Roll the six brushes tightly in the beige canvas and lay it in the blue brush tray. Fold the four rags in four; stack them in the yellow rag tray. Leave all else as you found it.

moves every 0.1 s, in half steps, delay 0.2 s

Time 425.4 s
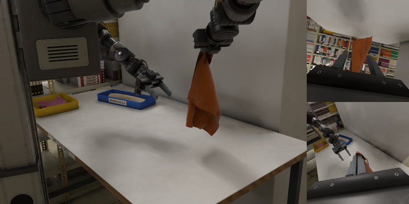C517 R542533506490544589599500511002e547481384 L508583543554542427581500559059e428520626

hold
hold
hold
hold
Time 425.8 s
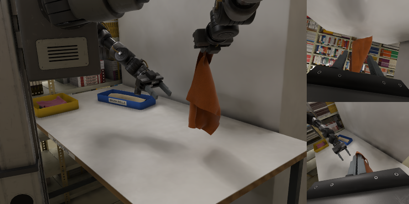C517 R542533506490544589599500511002e547481384 L508583543554542427581500559059e428520626

hold
hold
hold
hold
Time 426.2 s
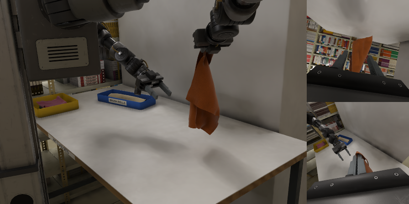C517 R542533506490544589599500511002e547481384 L508583543554542427581500559059e428520626

hold
hold
hold
hold
